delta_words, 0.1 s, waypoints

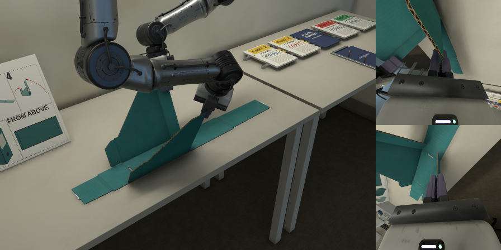R 55 610 985, -25 92 31, 94 30 -15, 3. L -67 610 1128, 26 92 -29, 0 30 95, 2. Base. Camera 781, 0 56 83, 100 0 0

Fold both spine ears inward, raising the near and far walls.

R left 1 down 2 near 9 tipaway 7 ccw 15 tipright 3 close 1 L left 9 down 1 away 1 tipaway 2 cw 15 tipright 7 close 2 B500500500
